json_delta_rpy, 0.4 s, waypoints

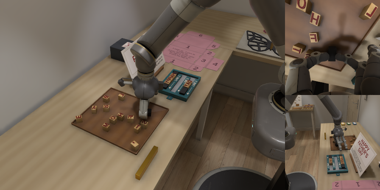R 546 23 27, 1 -5 -100, 23 -97 6, 16, tips 0 -22 158, 30 112 167, 0 18 160, -30 112 167. Camera 294 713 697, 28 -73 -63, -93 -36 0

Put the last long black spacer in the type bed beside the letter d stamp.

{"arm": {"position": {"x": -3.3, "y": -7.3, "z": 51.1}, "rotation": {"roll": -0.7, "pitch": -0.4, "yaw": -2.7}, "grip": 0.01, "thumb": {"thumb_x": 0.0, "thumb_y": 2.0, "thumb_z": -1.2}, "index": {"index_x": 0.0, "index_y": -5.9, "index_z": 3.1}, "middle": {"middle_x": 0.0, "middle_y": -3.4, "middle_z": -1.6}, "ring": {"ring_x": 0.0, "ring_y": -5.8, "ring_z": 3.1}}}
